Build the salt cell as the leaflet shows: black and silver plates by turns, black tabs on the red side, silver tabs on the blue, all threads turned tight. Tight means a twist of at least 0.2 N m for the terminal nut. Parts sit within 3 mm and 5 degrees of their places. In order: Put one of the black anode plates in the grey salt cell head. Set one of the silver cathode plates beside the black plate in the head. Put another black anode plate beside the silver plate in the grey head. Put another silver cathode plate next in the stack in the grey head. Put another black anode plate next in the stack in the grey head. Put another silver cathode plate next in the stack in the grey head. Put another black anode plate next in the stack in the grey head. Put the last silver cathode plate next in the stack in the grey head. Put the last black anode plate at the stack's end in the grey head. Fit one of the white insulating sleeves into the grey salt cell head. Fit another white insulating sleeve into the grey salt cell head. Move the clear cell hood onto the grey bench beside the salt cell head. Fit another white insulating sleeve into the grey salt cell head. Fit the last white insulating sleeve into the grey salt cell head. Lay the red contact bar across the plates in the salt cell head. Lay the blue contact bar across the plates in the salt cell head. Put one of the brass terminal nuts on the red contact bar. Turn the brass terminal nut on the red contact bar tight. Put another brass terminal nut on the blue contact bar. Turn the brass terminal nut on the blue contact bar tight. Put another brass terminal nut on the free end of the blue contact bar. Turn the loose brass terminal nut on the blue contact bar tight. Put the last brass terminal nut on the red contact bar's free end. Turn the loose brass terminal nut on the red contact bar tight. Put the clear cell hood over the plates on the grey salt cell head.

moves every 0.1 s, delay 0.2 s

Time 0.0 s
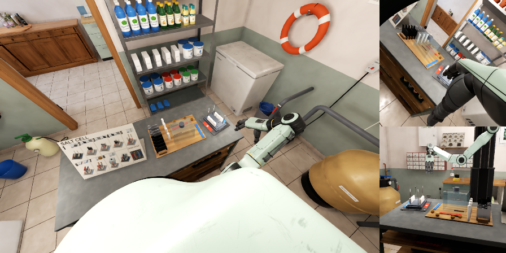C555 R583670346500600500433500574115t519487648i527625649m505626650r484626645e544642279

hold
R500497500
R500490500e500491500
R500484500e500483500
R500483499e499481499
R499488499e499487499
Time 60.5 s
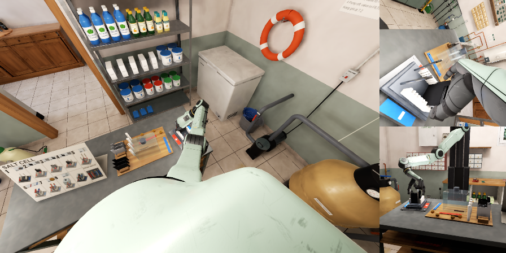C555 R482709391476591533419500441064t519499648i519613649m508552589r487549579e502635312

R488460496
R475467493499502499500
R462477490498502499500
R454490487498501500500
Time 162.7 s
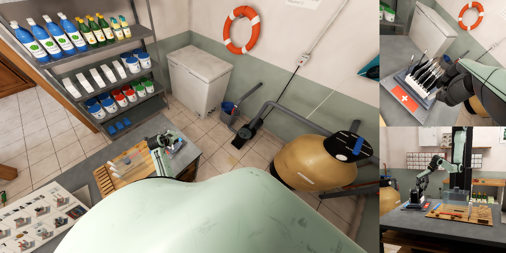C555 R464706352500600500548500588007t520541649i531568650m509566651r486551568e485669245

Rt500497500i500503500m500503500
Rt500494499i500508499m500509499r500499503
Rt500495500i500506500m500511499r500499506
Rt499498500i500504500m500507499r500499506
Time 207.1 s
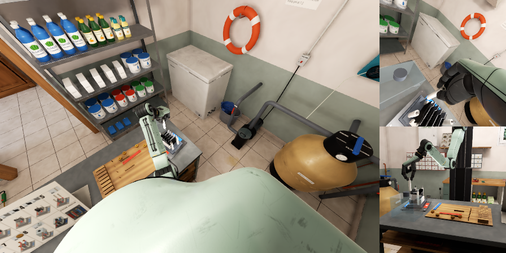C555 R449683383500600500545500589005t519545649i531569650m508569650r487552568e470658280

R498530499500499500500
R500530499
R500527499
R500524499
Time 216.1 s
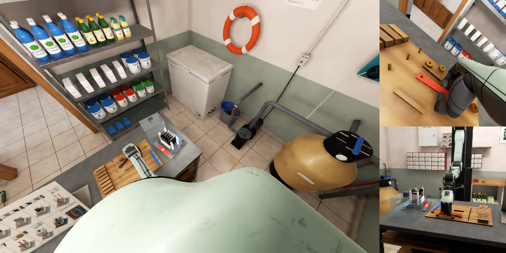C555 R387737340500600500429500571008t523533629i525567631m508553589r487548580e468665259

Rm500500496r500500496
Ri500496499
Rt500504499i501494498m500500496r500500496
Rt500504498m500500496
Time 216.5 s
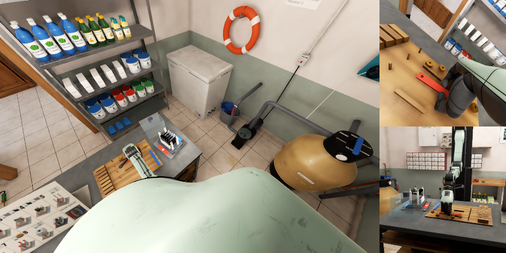C555 R387737340500600500429500571007t522535629i524569631m508553586r487548577e468665259

Rt500505498i501493497m500500496r500500497
Rt500505497m500500496r500501497
R502501503
R505500506t501506497i502491496m500500497r500501497
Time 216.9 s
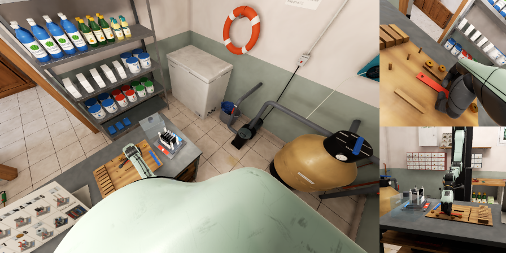C555 R386737340500600500429500571006t522536629i524569631m508553581r487549573e468665259

R506500507i502491495m500501497r500501497
R506501506t500504498i501493497m500500498
R504501504t500501499i500498499m500500501r500500501
Rt499500500i499500500
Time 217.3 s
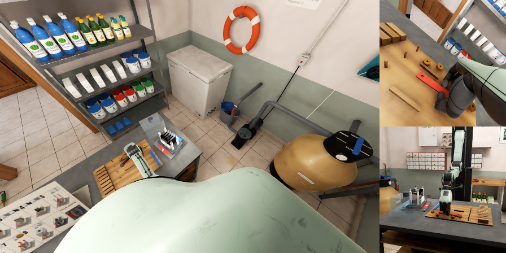C555 R389737342500600500429500571006t523536630i525569631m508553578r487550569e469665260

Rt500499500i500501500m500500502r500499502
Rt500498500i500501500
Ri500502500
Rt500496500i500504500
Rt500494500i499511500m500499503r500500503
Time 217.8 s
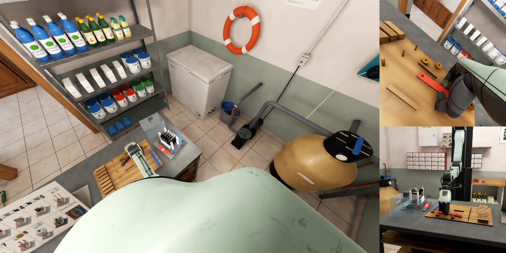C555 R389737343500600500429500571008t523534629i524570631m508553580r487549571e469665260

Rt500493501i498515500m500499506r500499505
Rt500496499i498514499m500500507r500499506
Rt499498499i498510499m500500506r500500505
Rt499503499i499502500m500501504r500500504
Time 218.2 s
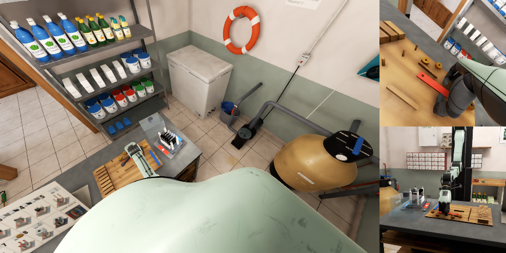C555 R389737343500600500429500571021t523527630i523584630m508552585r487548576e469665260

Rt500502499i500499500
Rt501505499i501494499m500500499r500500499
Rt501506498i501492498m500500496r500500496
Ri501493498
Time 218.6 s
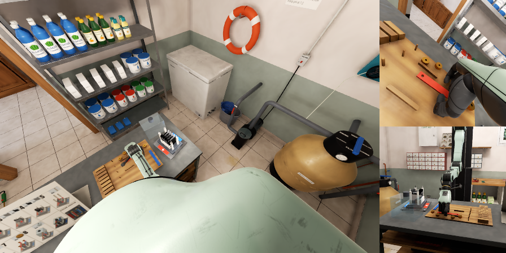C555 R389737342500600500429500571020t522530628i522585630m508553589r487548579e469665260

Rt500505499i501495499m500500496r500500496
Rt499497502i499502502m500500504r500500504
Rt499496502i499501502r500500504
Ri499503502
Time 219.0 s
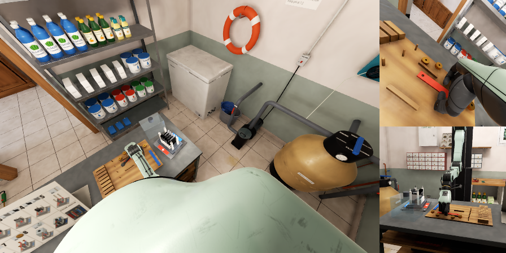C555 R389737342500600500429500571011t523535627i524578628m508552585r487548575e469665260

hold
Rr500500501
Ri500501500
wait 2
R500491500
R499484498
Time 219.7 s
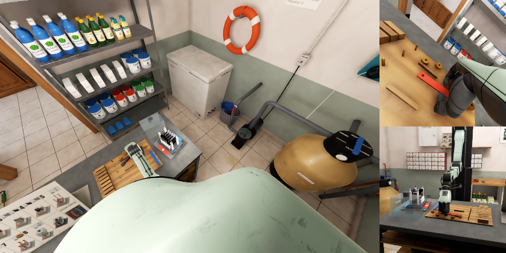C555 R389737342500600500429500571017t522531629i523581630m508553589r487548580e469665260

R494486494
R491492491
R493496494
hold
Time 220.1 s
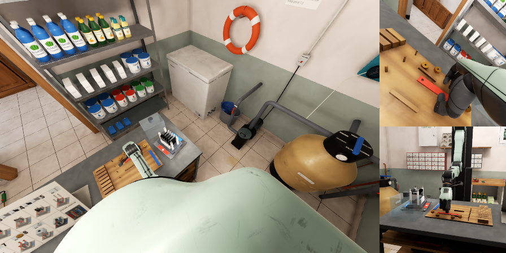C555 R387732340500600500429500571017t522531629i523581630m508553589r487548580e469665259

hold
hold
R500507500500501500500
R500514500500502500500
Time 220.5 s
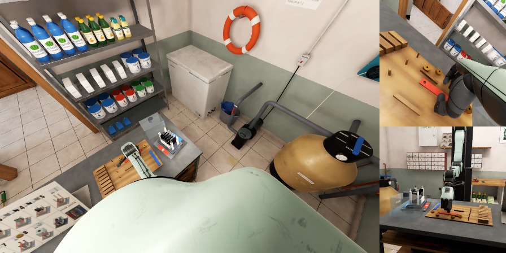C555 R386732340500600500429500571017t522531629i523581630m508553589r487548580e469665258

R500515500500502500500
R500511500
R500505500
hold
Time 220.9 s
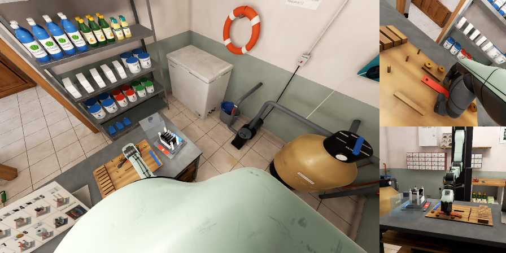C555 R386737340500600500431500572017t522531629i523581630m508553589r487548580e468665259

Rt500502500i500499501
Rt500505500i500496501
R500501500
Ri500495500
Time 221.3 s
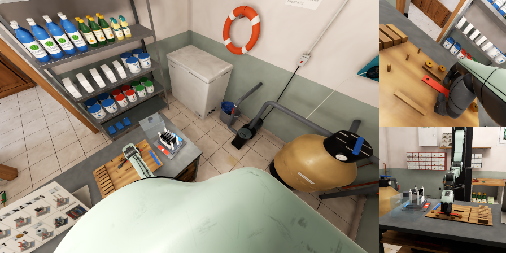C555 R386737340500600500431500572015t522533629i523580631m508553589r487548580e468665259

Rt500502500i501495500
Ri501495500
Rt500496500i501495500
Rt500496500i500495500
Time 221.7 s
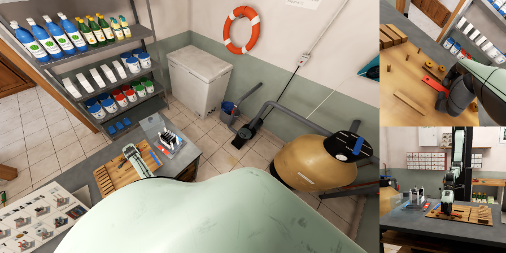C555 R386737340500600500431500572008t522536629i524575630m508553589r487548580e468665259

Ri500496500
Ri500496501
Ri500496501
Ri500496501
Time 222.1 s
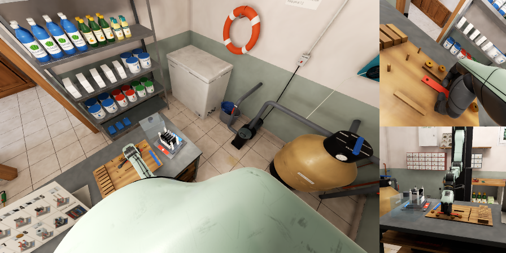C555 R386738340500600500431500572009t522533629i524569630m508553589r487548580e468665259

Rt500501500i500499500
Rt501504499i501498498m500500498r500500498
Rm500500496r500500496
Rt500505498i500497498
Ri500495498m500500496r500500496
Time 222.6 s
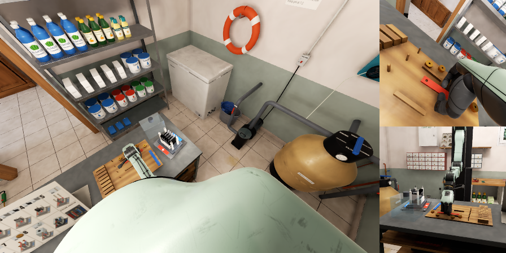C555 R386737340500600500431500572008t522533629i525567631m508553589r487548580e468665259

Ri501494497m500500496r500500497
Rt500504498i501493497m500500496r500500497
R500500500m500500496r500501497
R500493500
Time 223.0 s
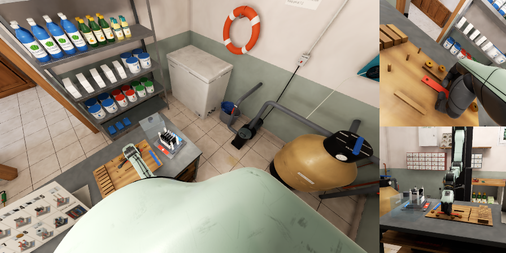C555 R386737340500600500431500572006t522535629i524569631m508553583r487548574e468665259

R499485501t501505497i502491495m500500497r500501497
R500481501500503500500i502490495m500500497r500501497
R502482501500506500500
R507481502500510500500i502491495m500501498r500501498
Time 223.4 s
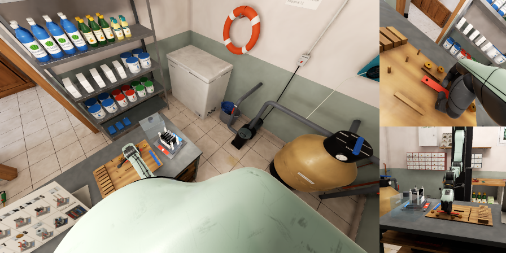C555 R386733340500600500432500573006t523536629i524569631m508553579r487550571e469665258

R513480505500513500500
R520482507500515500500t499506496m500501498r500501498
R525483510500516499500
R528483511500517499500
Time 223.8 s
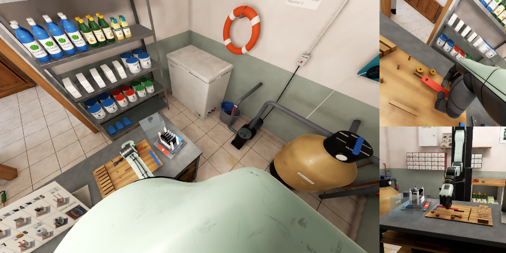C555 R391725341500600500445500583006t523536630i525569631m508554577r487551568e471666255

R528483511500518500500
R529483511500518500500
R529482511500518499500
R529483511499518499500
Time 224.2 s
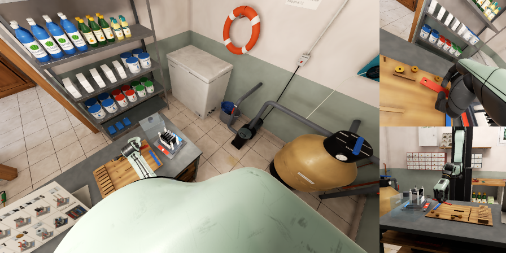C555 R403717346499600500469499595006t522536630i525569631m508554575r487551567e474667254

R528483511499518499500
R529483511500519499500
R529483511500518499500
R528482511500518499500
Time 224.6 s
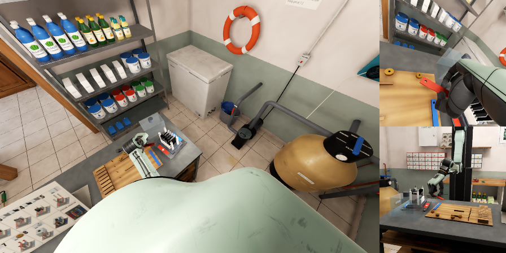C555 R416709351499600500496500600006t522536630i525569631m508554575r487551567e475667254

R529482511500518499500
R529482511500518499500
R529483512500518499500
R528483512499518499500
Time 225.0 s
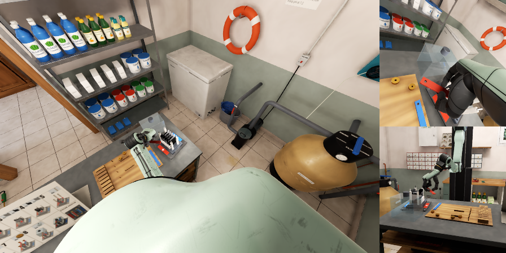C555 R429702355499600500524500597006t522536630i525569631m508554575r487551567e474666257

R528483511499518499500
R529483511500518499500
R528486511500518499500
R522499509500513499500
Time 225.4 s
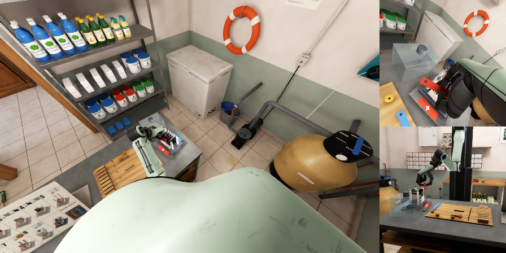C555 R442694360499600500550500587006t522536630i525569631m508554575r487551567e473665263

R516513507500507499500
R509512503
hold
hold
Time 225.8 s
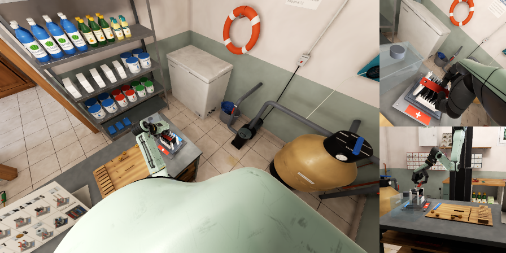C555 R451695364500600500564500577006t522536630i525569631m508554575r487551567e473664265

R499500500
Rt501506496i501492496
R499503500500502500500
R499506499500504500500
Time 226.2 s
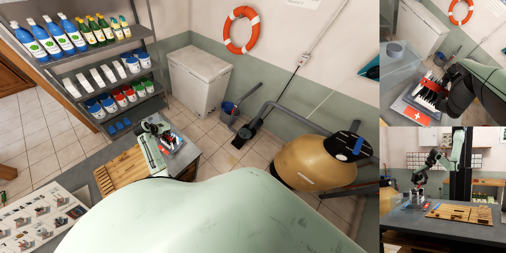C555 R451696364500600500564500577006t522536630i525569631m508554575r487551567e473664265

R500506500
R501504501500501500500
R501503502
R501503502
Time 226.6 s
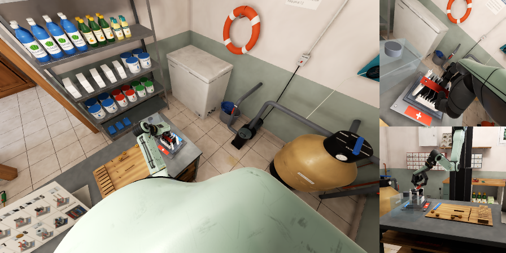C555 R451698364500600500566500575006t523536629i525569632m508554575r487551567e473664265

R501502501
R501502501
R500503500
R499504498
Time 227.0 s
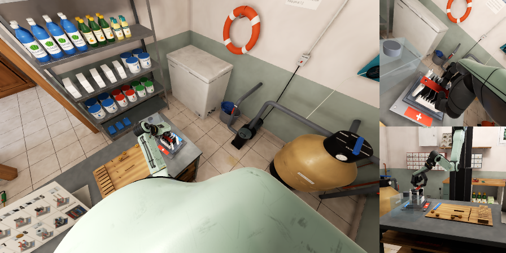C555 R451699365500600500567500575006t523536629i525569632m508554575r487551567e473664265

hold
hold
hold
hold
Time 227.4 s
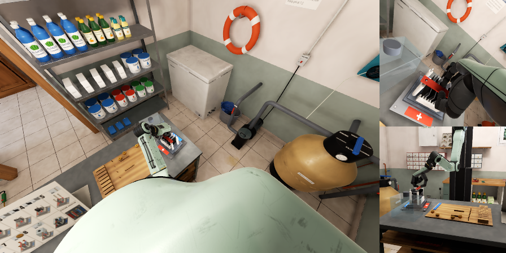C555 R451700364500600500567500575006t523536629i525569632m508554575r487551567e473664265

R500494500
R500488500
R500487500
R500490500
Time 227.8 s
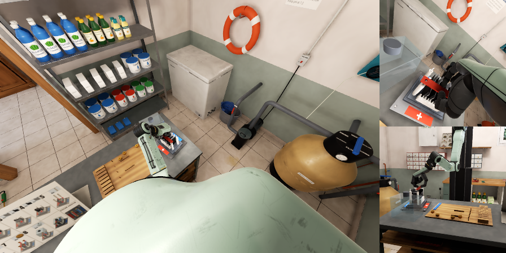C555 R451699364500600500567500575006t523536629i525569632m508554575r487551567e473664265

R500494500
hold
hold
R495488498500495500500
